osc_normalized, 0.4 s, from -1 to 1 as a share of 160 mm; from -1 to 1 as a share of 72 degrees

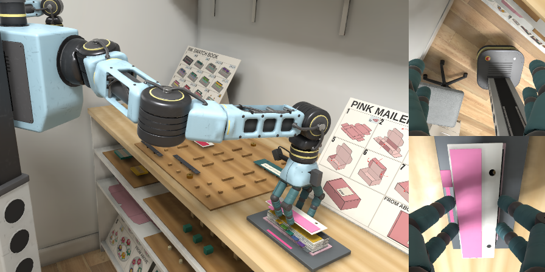R 132 -704 68, 0 0 -100, 82 -58 0, 45, tips 19 -31 130, 19 30 131, -19 31 131, -19 -30 131. L 416 222 237, 0 0 -100, 0 -100 0, 112, tips 19 66 131, 19 -66 131, -19 -66 131, -19 66 131. Base. Camera -647 -794 538, 86 35 -36, 39 -92 4

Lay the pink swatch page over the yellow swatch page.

[0.008, -0.016, -0.013, 0.000, 0.000, 0.000, 0.47, 0.000, 0.000, 0.000, 0.000, 0.000, 0.000, 0.000, 0.000, 0.000, 0.000, 0.000, 0.000, 0.000, 0.000, 0.000, 0.000, 0.000, 0.000, -1.00, 0.000, 0.000, 0.000, 0.000, 0.000, 0.000, 0.000, 0.000, 0.000, 0.000, 0.000, 0.000, 0.000, 0.000, 0.000]
